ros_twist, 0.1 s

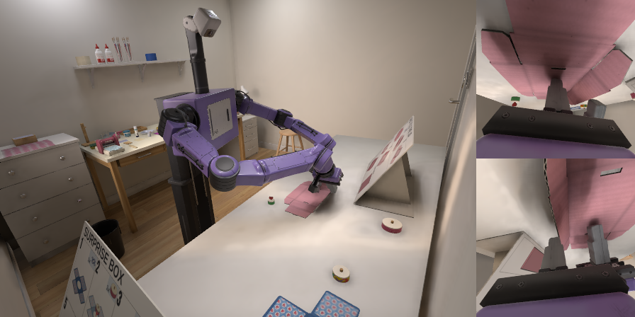R 611 -7 53, 22 51 -83, -96 28 -8, 0. L 540 25 21, -6 -62 -78, 95 -27 14, 0. Camera 666 -903 552, -43 82 -37, 90 43 -9

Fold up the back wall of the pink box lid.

right_twist: {linear: {x: -0.072, y: -0.014, z: -0.008}, angular: {x: 0.00, y: 0.00, z: 0.00}}
right_gripper: {position: 0.000}
left_twist: {linear: {x: -0.011, y: 0.000, z: 0.000}, angular: {x: 0.00, y: 0.00, z: 0.00}}
left_gripper: {position: 0.000}
